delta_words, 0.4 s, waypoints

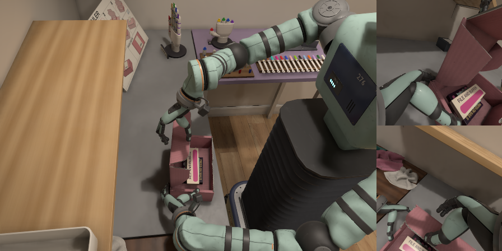R -1 606 444, 22 94 -27, -97 24 2, 50, tips 13 8 105, 18 71 106, 3 70 105. L 21 779 378, 39 48 79, 92 -27 -29, 81, tips 16 10 103, 18 -89 104, 4 -90 105. Base. Camera 837, 4 77 63, 100 -5 0

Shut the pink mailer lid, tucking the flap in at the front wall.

R left 5 down 2 tipright 11 close 13t501513499i500492500m500496500 L down 3 cw 1 tipleft 1 close 10t487494500i500500500m500501500 B501500500
